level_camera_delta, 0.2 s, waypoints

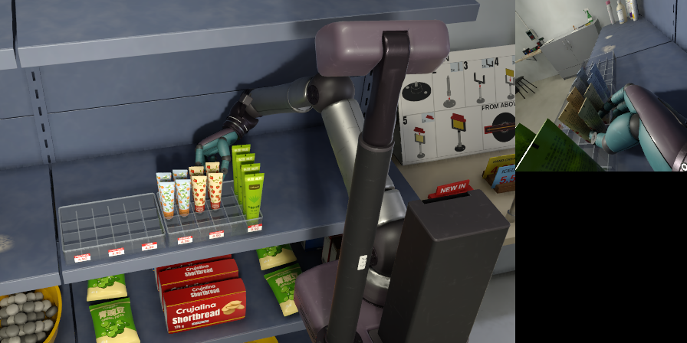R -67 1044 1288, 7 53 -85, -100 1 -8, 12, tips 15 27 124, 16 65 126, 6 44 66, -10 41 59, -21 41 53. Base. Camera 1967, 3 62 78, 100 -4 0

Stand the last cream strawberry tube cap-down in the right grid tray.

R500505501501500501488t501505499i501494499m500500500r500500500l500500500 B499500500
